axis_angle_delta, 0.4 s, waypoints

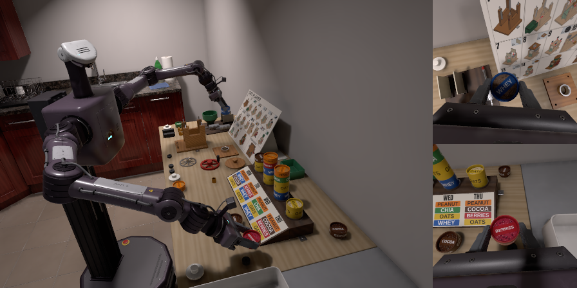R 715 -417 91, 71 29 -64, 38 -93 -1, 54. L 588 537 177, 50 0 -86, -1 -100 0, 55. Base. Camera 713 -1042 735, -11 89 -45, 99 9 -7

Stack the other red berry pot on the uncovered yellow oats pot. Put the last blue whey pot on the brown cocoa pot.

right rotation: -0.99 0.11 -0.06 0.5; gripper: 5.0
left position: 0.0 0.1 0.0; rotation: -0.20 0.95 -0.25 0.4; gripper: 5.0
base: 2.7 -6.2 3.1
